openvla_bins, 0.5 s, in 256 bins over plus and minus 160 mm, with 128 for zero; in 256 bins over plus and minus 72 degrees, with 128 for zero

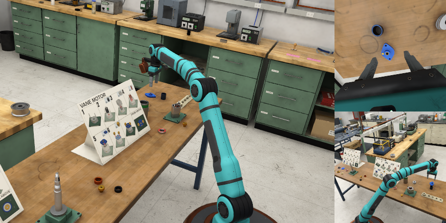R -90 -188 2220, -11 89 43, -39 36 -85, 74. Camera 924, 11 -89 -44

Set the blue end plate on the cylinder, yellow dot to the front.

118 159 153 128 128 128 172
